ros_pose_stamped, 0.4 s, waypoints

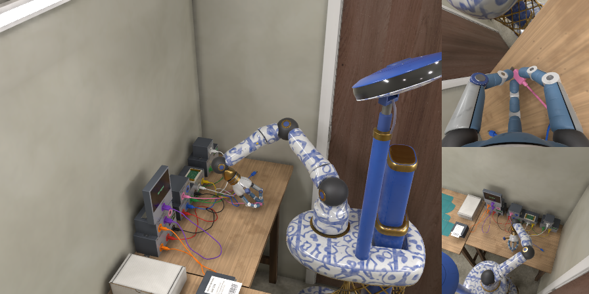R 368 -112 887, -65 -6 -75, 75 7 -66, 13, tips 0 -12 144, 15 7 146, -14 6 146. Base. Camera 140 1453 2189, 20 -82 -54, -98 -21 -4
pose: {position: {x: 0.3680, y: -0.1119, z: 0.8866}, orientation: {x: -0.630, y: -0.693, z: 0.257, w: 0.238}}
gripper: {position: 0.0128}
thumb: {thumb_x: 0.0000, thumb_y: -0.0125, thumb_z: 0.1444}
index: {index_x: 0.0146, index_y: 0.0066, index_z: 0.1457}
middle: {middle_x: -0.0136, middle_y: 0.0056, middle_z: 0.1457}
base: {forward: 0.0000, left: 0.0000, turn_left: 0.000}

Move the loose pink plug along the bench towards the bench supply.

pose: {position: {x: 0.3834, y: -0.0286, z: 0.8976}, orientation: {x: -0.780, y: -0.547, z: 0.170, w: 0.250}}
gripper: {position: 0.0004}
thumb: {thumb_x: 0.0000, thumb_y: -0.0125, thumb_z: 0.1445}
index: {index_x: 0.0090, index_y: 0.0056, index_z: 0.1437}
middle: {middle_x: -0.0083, middle_y: 0.0044, middle_z: 0.1437}
